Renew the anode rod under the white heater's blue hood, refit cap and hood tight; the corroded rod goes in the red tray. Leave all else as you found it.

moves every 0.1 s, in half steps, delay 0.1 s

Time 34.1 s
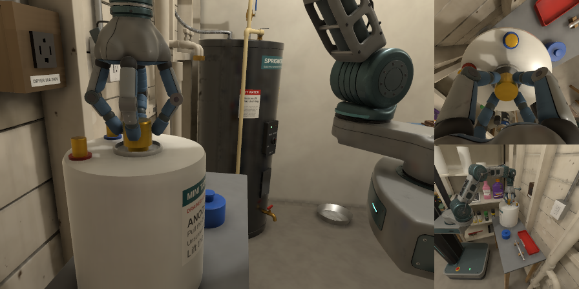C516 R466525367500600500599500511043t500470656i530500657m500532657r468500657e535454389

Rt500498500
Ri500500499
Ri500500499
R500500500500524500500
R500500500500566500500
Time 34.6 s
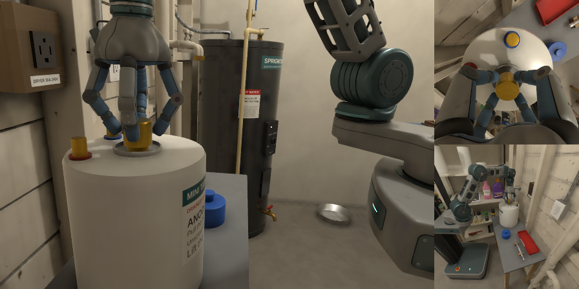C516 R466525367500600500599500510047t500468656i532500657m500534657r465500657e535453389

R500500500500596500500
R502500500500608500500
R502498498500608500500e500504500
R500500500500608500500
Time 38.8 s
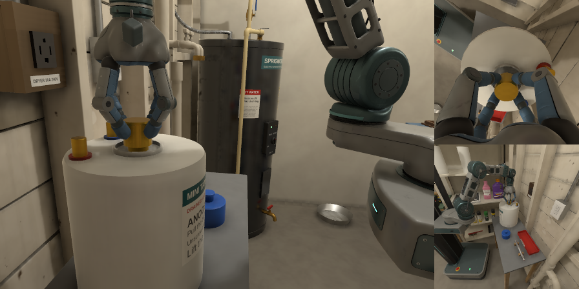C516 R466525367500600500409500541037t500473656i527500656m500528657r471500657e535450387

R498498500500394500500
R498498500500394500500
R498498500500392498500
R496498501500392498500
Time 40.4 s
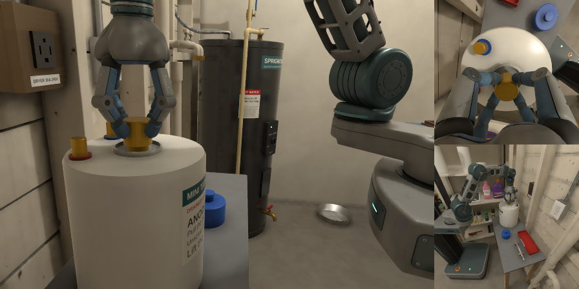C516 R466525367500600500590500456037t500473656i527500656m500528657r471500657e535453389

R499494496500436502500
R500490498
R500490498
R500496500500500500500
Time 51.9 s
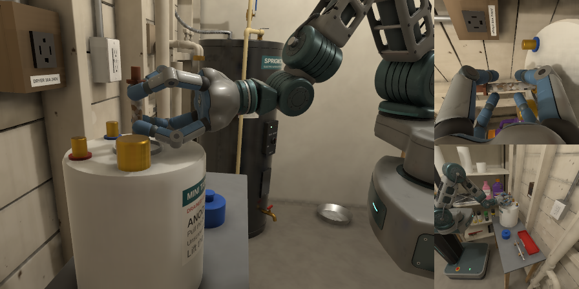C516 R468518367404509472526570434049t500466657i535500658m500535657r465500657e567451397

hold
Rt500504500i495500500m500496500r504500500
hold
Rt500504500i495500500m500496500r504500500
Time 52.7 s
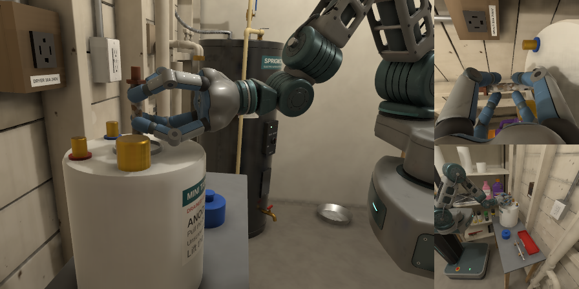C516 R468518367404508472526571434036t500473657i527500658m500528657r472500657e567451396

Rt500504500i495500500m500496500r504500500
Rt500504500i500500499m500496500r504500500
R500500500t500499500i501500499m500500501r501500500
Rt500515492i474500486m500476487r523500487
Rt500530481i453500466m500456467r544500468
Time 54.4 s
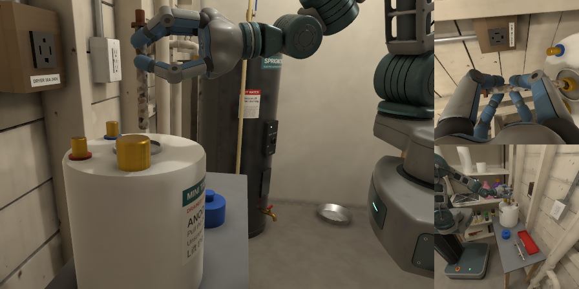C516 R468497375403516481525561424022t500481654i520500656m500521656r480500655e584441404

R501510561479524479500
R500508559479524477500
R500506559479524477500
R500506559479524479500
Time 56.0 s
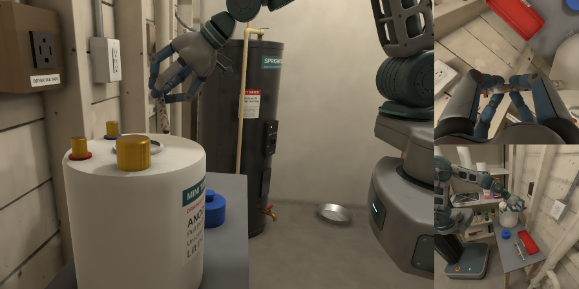C516 R466519425433573514477497403022t500481654i520500656m500521656r480500655e576444412

R487572552479524479500
R487574552479524479500
R487574552479524479500
R485576553479524479500
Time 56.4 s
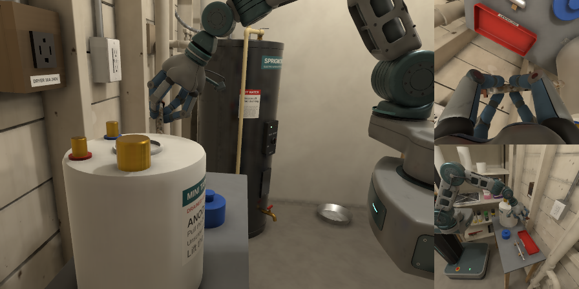C516 R463534435448585512459488409022t500481654i520500656m500521656r480500655e562450417

R485578553479524479500
R485578553477524481500m501448447
R487576550477524481500
R487576552479522479500e436572547
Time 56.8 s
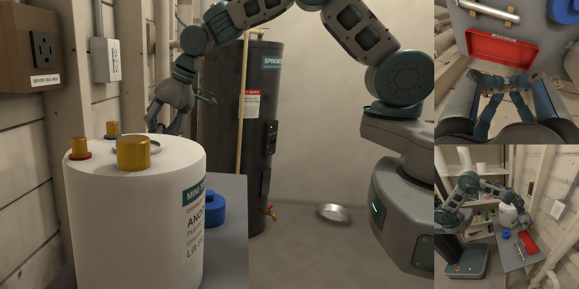C516 R460551446464593505442482421021t500481654i520500656m500521656r480500655e547460425

R486568546481520480500
R489554538486516486500
R495532523491512493500
R499514510
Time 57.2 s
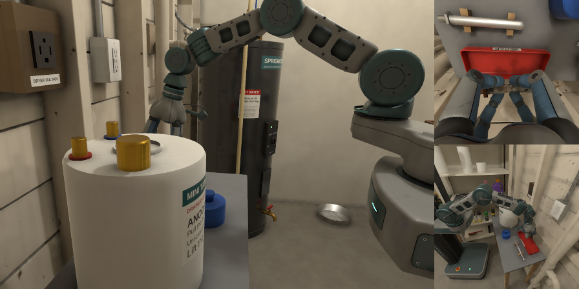C516 R458565456477597496428481433021t500481654i520500656m500521656r480500655e535474434

R500502502
hold
hold
R495526505
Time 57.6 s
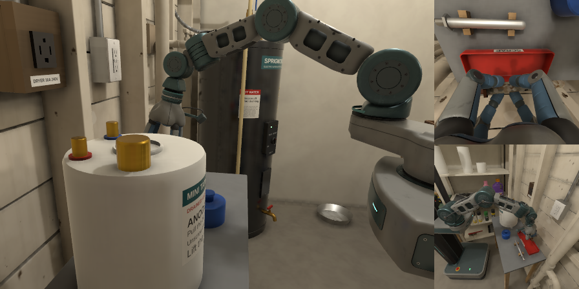C516 R458567457478597495426480435021t500481654i520500656m500521656r480500655e533476435

R489554510500500498500
R487574510m501448446
R489578508500498500500
R495570507
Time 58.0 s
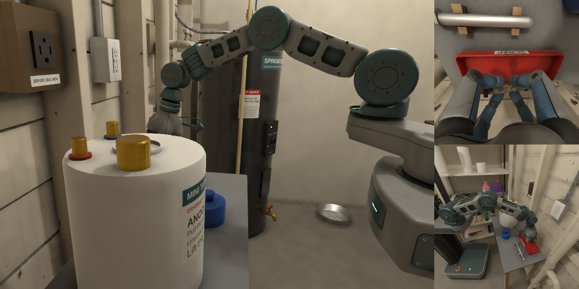C516 R456577458479598495426481435021t500481654i520500656m500521656r480500655e529482436

R497556505
R498540500
R500526500
R500512500
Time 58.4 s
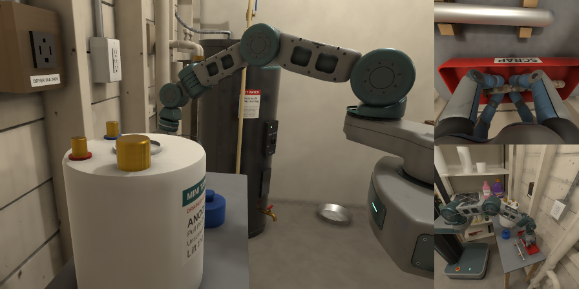C516 R455589459479598495427481434021t500481654i520500656m500521656r480500655e526491437

hold
hold
hold
hold
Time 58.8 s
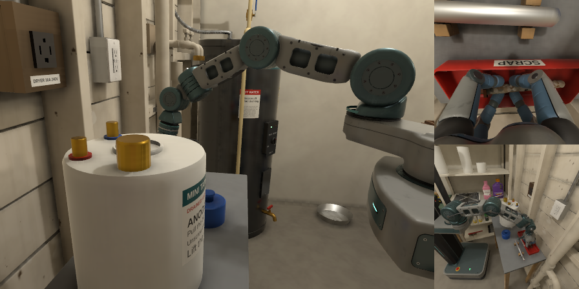C516 R455591459479598495427481435022t500480655i520500656m500521656r479500655e526491437

Rt500518490i468500480m501467478r531500480
Rt500501500i501500500m500501500r501500500
Rt500498500i502500500m500502500r498500500
Rt500497500i504500500m500504500r496500500
Rt500497499
hold
Ri501500499
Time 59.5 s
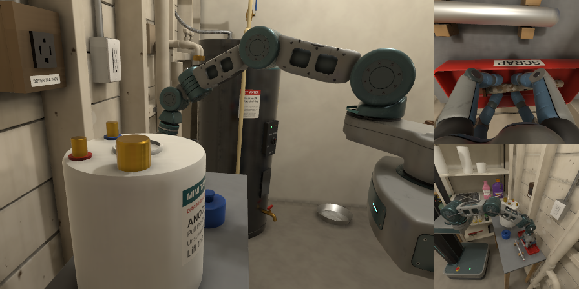C516 R455591459479598495427481435031t500476655i525500656m500526656r475500656e526491437

Rr500500499
R500484500
R500454500
R509428505500500502500t500499501i502500501m500502500r499500501e526456500
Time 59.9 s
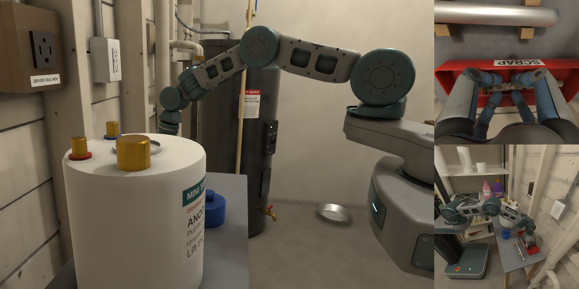C516 R455590459479598495427481435032t500475654i525500656m500526656r474500655e526491437

R527416516499500506500t500497502i504500502m500503501r497500502e546446512
R553432533497500510500t500496502m500503501r496500502e570442522
R576458550496500517500t500496502i503500501e588450536
R591482558497500521500m500502500e599464542
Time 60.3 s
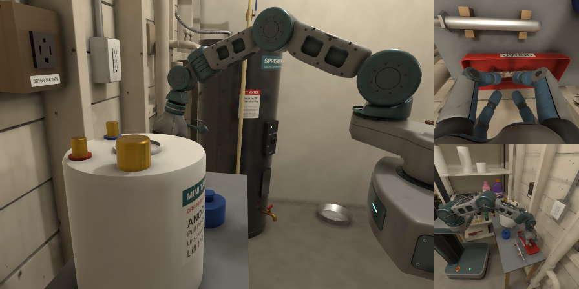C516 R460575463475597495428477435037t500473656i528500657m500529657r472500657e535480439

R598488563497500523500i502500500
R598488563497500523500t500499500i501500500m500501500r499500500
R596488561497500521500
R587490554497500519500
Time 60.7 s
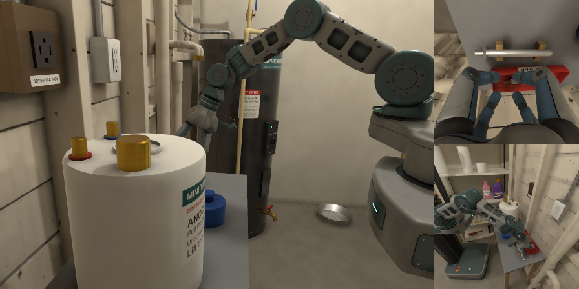C516 R480571475460591493432465435041t500470657i530500657m500530657r470500657e556473448

R569492543496500517500
R544496528497500510500
hold
hold
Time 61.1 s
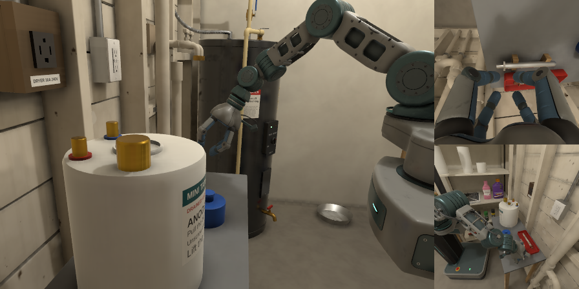C516 R494569485449586492437456436042t500469657i530500657m500530657r470500657e570471454

hold
hold
R494524503
R488550504
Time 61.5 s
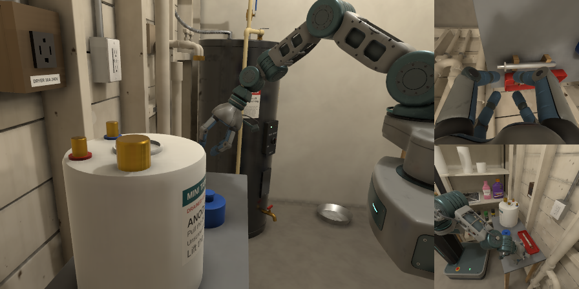C516 R494569485449586491437456436042t500469657i530500657m500530657r470500657e571471454

R484566504500498500500
R482564503
R484552502
R482538503
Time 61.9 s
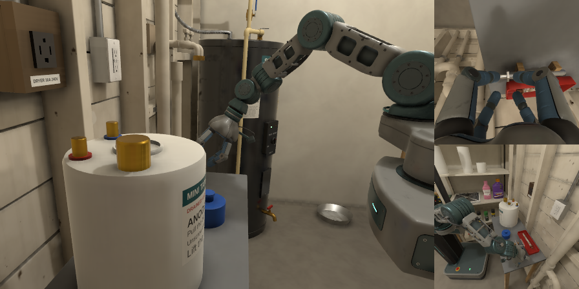C516 R491581486450586491437456436042t500470657i530500657m500530657r470500657e566480458

R484530502
R484528500
R490518501
hold
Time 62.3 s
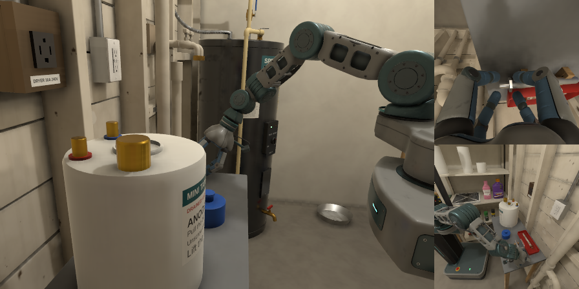C516 R488589486449586491437456436042t500470657i530500657m500530657r470500657e562486459

hold
hold
hold
R500498498
R497498496
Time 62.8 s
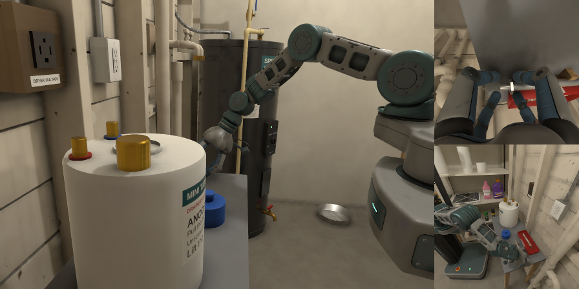C516 R488590486449586491437456436042t500470657i530500657m500530657r470500657e561486459

hold
hold
hold
Rt500505500i495500500m500496500r504500500
hold
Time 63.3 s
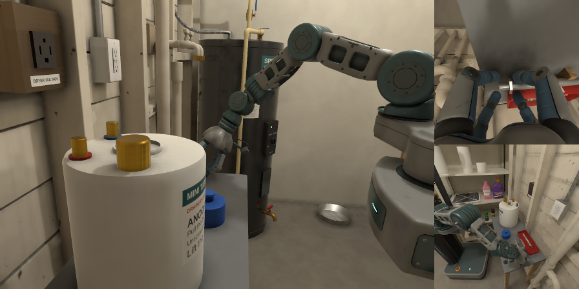C516 R487589486449586491437456436042t500470657i530500657m500530657r470500657e561486459

Rt500505500i495500500m500496500r504500500
Rt500505500i495500500m500496500r505500500
Rt500505500i495500500m500496500
Rt500505500i495500500m500496500r505500500
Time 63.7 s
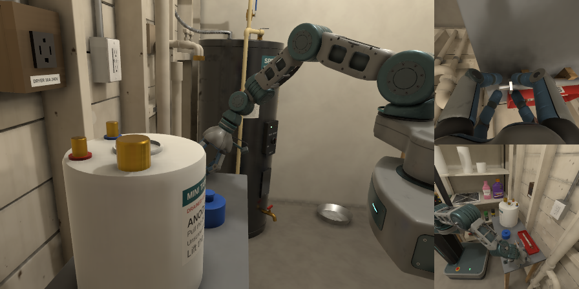C516 R487589486449586491437456436031t500476657i525500657m500526657r475500657e561486459

Rt500505500i500500499m500501500r505500500
Rt500501500i498500499m500499500r501500500
Rt500515491i474500485m500475486r524500486
Rt500530479i453500465m500454466r544500465
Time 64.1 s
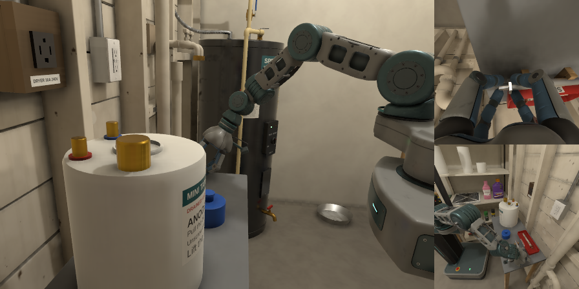C516 R487589486449586491437456436026t500480658i523500658m500525657r478500658e561486459

R500496500t500538468i446500446m500447447r553500445
R500480500t500534473i450500449m500450451r548500452
R500458498t500533472i450500448m500450450r547500451
R501438490e518462483
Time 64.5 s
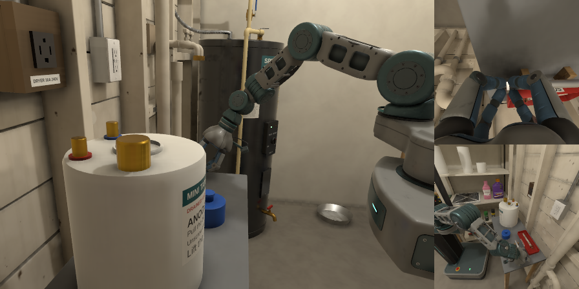C516 R487588486449586491437456436014t500486654i517500655m500519655r484500654e561485458

R500430484
R499438482
R498454486
R499478492
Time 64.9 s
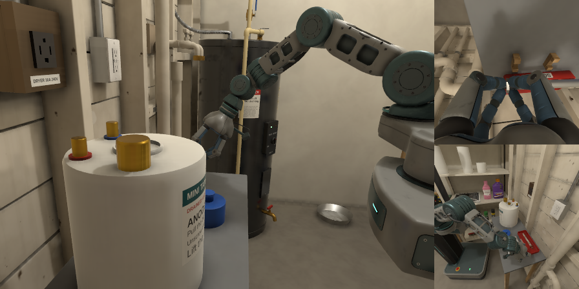C516 R487575483449586492437456436014t500486654i517500655m500519655r484500654e565476454

R500492498
hold
hold
R495474482507494505500
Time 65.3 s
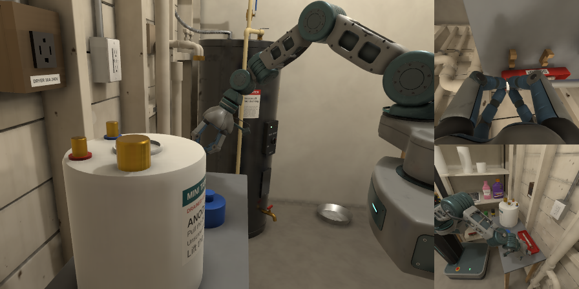C516 R487572482449586491437456436014t500486654i517500655m500519655r484500654e565474453

R491446465514488510500
R489422449520484515500
R486412443525482519500
R486406441525480521500
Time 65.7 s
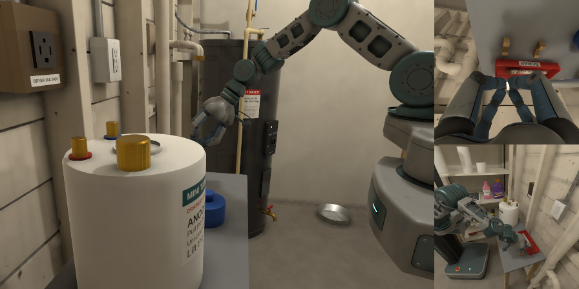C516 R485560474443582496447459426014t500486654i517500655m500519655r485500654e569466447

R485404439525480519500
R483404440525480519500
R483406440527480518500
R485406439527478520500
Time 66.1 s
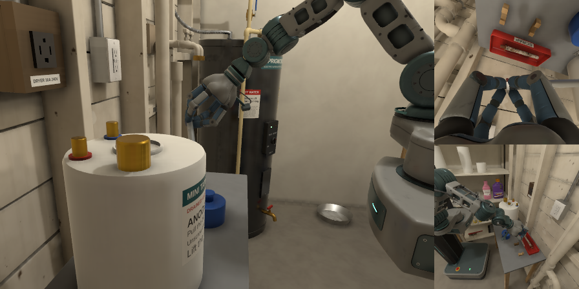C516 R481539462432573502464469412014t500486654i517500655m500519655r485500654e577454434

R485406439525478521500
R483408440525480519500
R483412438525480519500
R484416434527480520500
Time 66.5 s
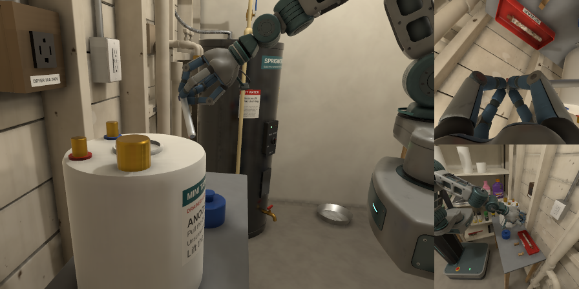C516 R478520449422562505481483403014t500486654i517500655m500519655r485500654e586446424

R486422433527480520500
R488430429525478521500
R488438427525478521500
R487444423527480520500
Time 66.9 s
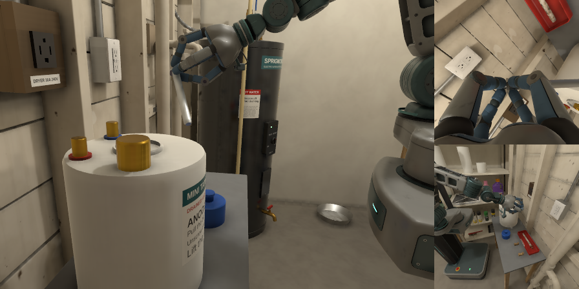C516 R475504435413548503498501400014t500486654i517500655m500519655r485500654e594442417

R489450421527480518500e521498477
R488456417525480519500
R492462416525480521500
R490470413527478520500
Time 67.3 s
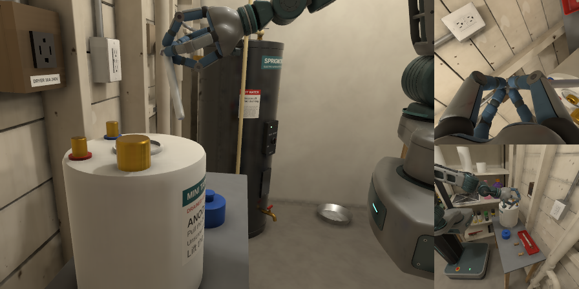C516 R473493417406535498510522403014t500486654i517500655m500519655r485500654e598441412

R491478410527478520500
R493482406527480520500
R493488406527480520500
R492490404525480519500
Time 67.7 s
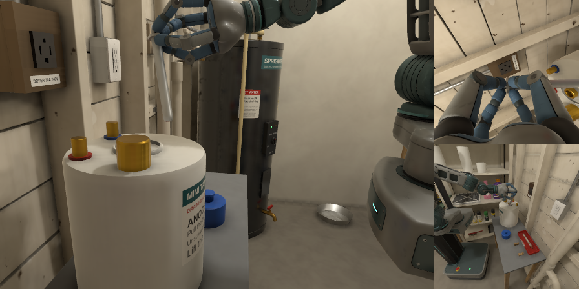C516 R471488398403522490519543412014t500486654i517500655m500519655r485500654e598440409

R494490404525480519500
R494488404527478520500e477508481
R493490408527480518500
R495490424520484515500
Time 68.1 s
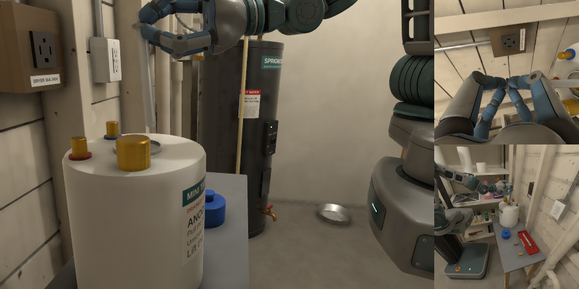C516 R469486378403512478524562426014t500486654i517500655m500519655r485500654e594441406

R496492442514486512500
R498496470509492507500
hold
hold
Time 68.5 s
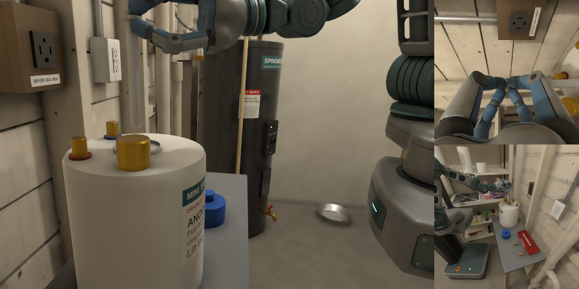C516 R469484367404507472525571434014t500486654i517500655m500519655r485500654e590441404

hold
R503516504498500502500
R505532505499500504500
R505536503
R502530502
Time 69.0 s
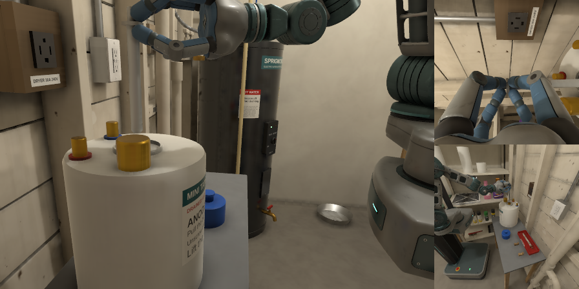C516 R469488368404506472524571434014t500486654i517500655m500519655r485500654e588442403

R500530500
R500536500
R500554500
R500572500
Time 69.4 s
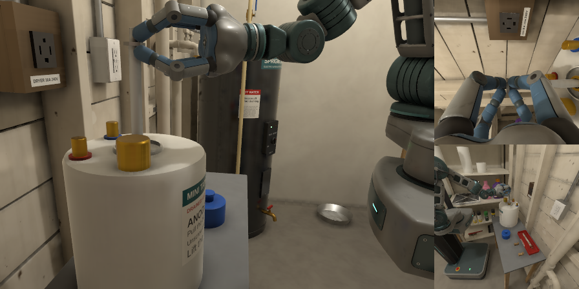C516 R470495368404506472524571434014t500486654i517500655m500519655r485500654e584444402

R500586500
R500588500
R500576500
R500560500
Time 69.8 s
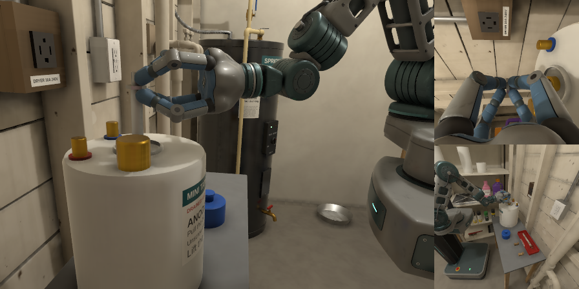C516 R470511368404505472524571434014t500486654i517500655m500519655r485500654e573450399

R500534500
R502512500
hold
hold
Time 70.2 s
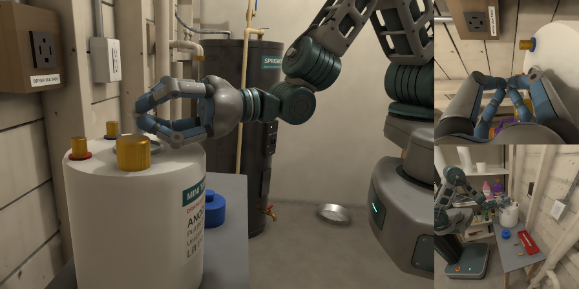C516 R470520368404505472523571433014t500486654i517500655m500519655r485500654e568454397

R498502500503500492500t500533473i450500449m500451451r547500452e511492507
R496504499504500485500t500525483i459500466m500459467r538500468
R496504499505500481500t500506496i483500490m500482490r515500491
R496504501507500477500t500492503i504500501m500503501r494500502
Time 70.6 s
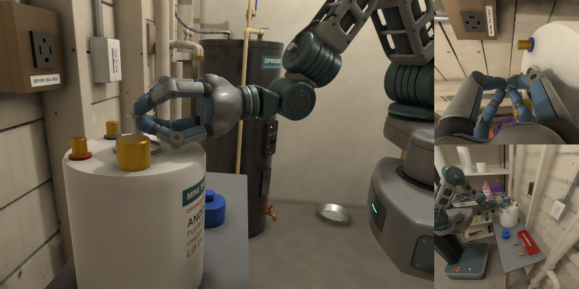C516 R469520368405510472527571435014t500486654i517500655m500519655r485500654e569453397

R496508499509500475500t500489504i507500502m500506502r490500504
R493508497507500475500t500489504i508500502m500507503r489500504
R489506495507500475500t500492502r491500503
R494504499507500477500t500498501i502500501m500502501r497500502
